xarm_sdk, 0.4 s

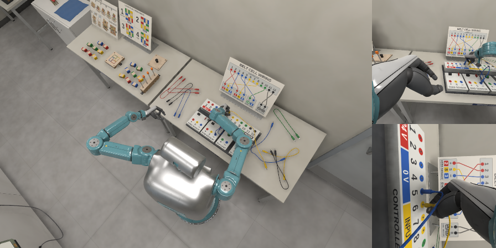R 632 -76 907, 14 -53 -83, 95 31 -3, 0, tips 15 36 125, 16 57 126, 7 45 64. L 377 323 1060, 6 -70 -71, -100 -9 0, 9, tips 15 -29 125, 15 -64 126, 6 -44 75. Base. Camera -71 -246 2387, 31 27 -91, 41 -90 -13
right.set_servo_cartesian([632.1, -75.8, 907.2, -177.9, 33.5, 108.9])
right.set_gripper_position(4)
right.move_thumb(14.7, 35.5, 124.7)
right.move_index(15.8, 57.3, 126.1)
right.move_middle(6.9, 44.7, 64.4)
left.set_servo_cartesian([376.6, 323.2, 1060.5, 179.9, -45.0, -84.8])
left.set_gripper_position(83)
left.move_thumb(15.5, -29.3, 124.7)
left.move_index(15.1, -63.8, 125.5)
left.move_middle(6.1, -43.6, 74.8)
base.move(0.0, 0.0, 0.0)

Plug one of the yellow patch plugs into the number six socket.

right.set_servo_cartesian([631.8, -75.7, 902.5, -177.6, 33.5, 109.1])
right.set_gripper_position(3)
right.move_thumb(16.3, 51.8, 119.8)
right.move_index(18.8, 41.2, 120.0)
right.move_middle(6.9, 44.6, 63.7)
left.set_servo_cartesian([376.9, 323.1, 1060.4, 179.9, -45.0, -84.8])
left.move_thumb(15.4, -29.5, 124.7)
left.move_index(14.8, -64.2, 125.5)
left.move_middle(6.0, -43.5, 75.0)
